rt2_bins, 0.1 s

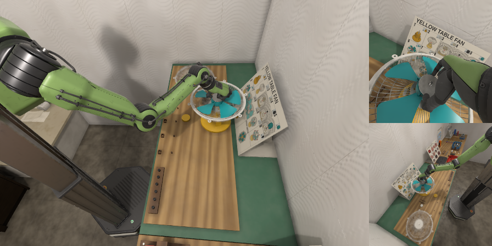R 635 -364 202, 14 16 -98, 63 -78 -4, 37, tips 16 10 114, 15 80 114, 6 45 63, -11 43 56. Base. Camera 41 -718 887, 42 44 -79, 66 -75 -7

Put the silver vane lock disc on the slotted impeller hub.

0 128 128 128 128 128 128 143 126 128 129 128 131 130 128 127 132 128 126 131 128 128 128
